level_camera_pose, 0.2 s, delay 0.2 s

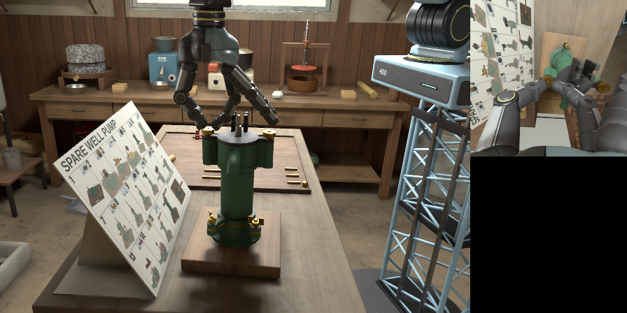R -48 222 747, -1 100 -1, 100 1 -2, 7, tips 0 -16 175, 30 125 157, 0 15 178, -30 125 157. Base. Camera 1392, 1 37 93, 100 -2 0
R488556437499600499600501498007t500500500i500500500m500500500r500500500 B500500500

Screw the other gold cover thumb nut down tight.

R488557437500600500571500429012t500495502m500500501
